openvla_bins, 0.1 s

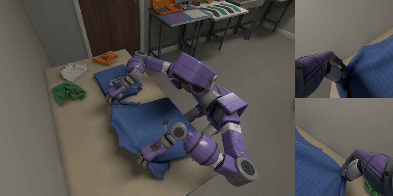R -205 38 1002, -29 76 58, -83 11 -55, 0, tips 16 47 121, 19 59 126, 3 54 124, -13 50 122. L -18 287 772, -29 76 58, 83 -11 55, 0, tips 16 -47 121, 24 -58 126, 4 -54 124, -13 -49 121. Base. Camera 1697, 2 -69 -73

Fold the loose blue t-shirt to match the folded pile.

128 128 128 128 128 128 0 128 128 128 128 128 128 128 128 128 128 128 128 128 128 128 128 128 128 0 128 128 128 128 128 128 128 128 128 128 128 128 132 128 128
